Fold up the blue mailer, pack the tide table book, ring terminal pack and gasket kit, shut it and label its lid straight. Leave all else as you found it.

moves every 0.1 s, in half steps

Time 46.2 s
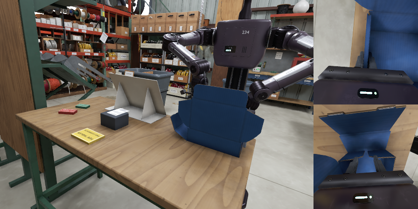C518 R556592469499600499552502585047e519490523 L609606437483591462415506552012e677497435

L502534496491498487506
L502534496489496489500
L502532496489496493506
hold
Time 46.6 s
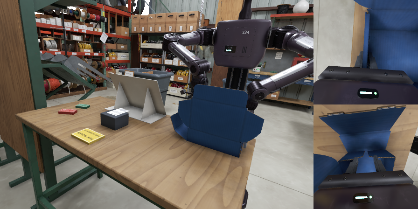C518 R556592469499600499552502585047e519490523 L610607437486591461416510553014e675498435

hold
hold
hold
hold
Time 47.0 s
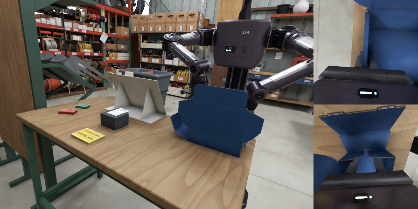C518 R556592469499600499552502585047e519490523 L610607437486591461416510553014e675498435

L502532496
L502534496489494493500
L502538496
hold
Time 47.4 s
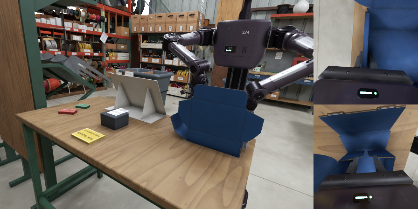C518 R556592469499600499552502585046e519490523 L610607437487592462416511553015e674498435

L502536496487494495506
hold
hold
hold
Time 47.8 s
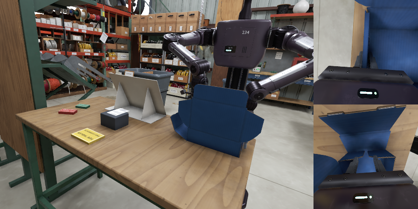C518 R557592469499600499552502585046e519490523 L610607437488592462416511554015e674499435

hold
hold
hold
hold
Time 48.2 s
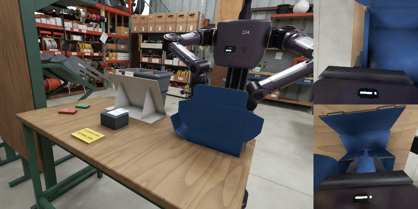C518 R557592469499600499552502585046e519490523 L610607437488592462416511554015e674499435

R493486513498484498464 L500530496488494497515
R484456520494466499500 L500528496
R474450521488448501500 L499526494
R468464523484436501500
